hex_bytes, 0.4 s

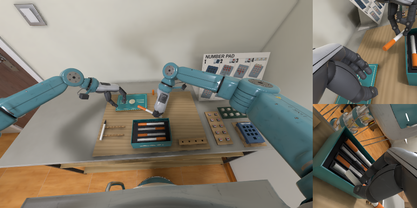R -4 469 312, -32 94 11, -22 4 -97, 0, tips 17 36 124, 16 57 125, 7 45 63. L -191 439 358, 20 96 -17, -76 5 -65, 27, tips 15 -26 125, 24 -67 126, 6 -67 125. Base. Camera 1391, 0 78 62, 100 0 0

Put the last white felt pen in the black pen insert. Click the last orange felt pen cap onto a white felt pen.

902A817B269BACE6A1FFF7F47FD8028008008008008008008859FC8068496C0B72B8E800800800800800800800800800800800800
